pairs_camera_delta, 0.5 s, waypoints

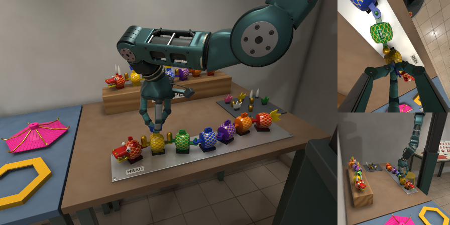R -39 42 582, -6 92 39, -76 21 -61, 2, tips 0 -7 152, 11 6 153, -7 4 152. Base. Camera 1187, -5 -88 -47

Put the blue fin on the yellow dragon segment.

position x=+0 y=+1 z=+0 grip=+6 thumb thumb_x=+0 thumb_y=-4 thumb_z=+0 index index_x=+2 index_y=+1 index_z=+0 middle middle_x=-2 middle_y=+1 middle_z=+0 | base forward=+0 left=+0 turn_left=+0.0
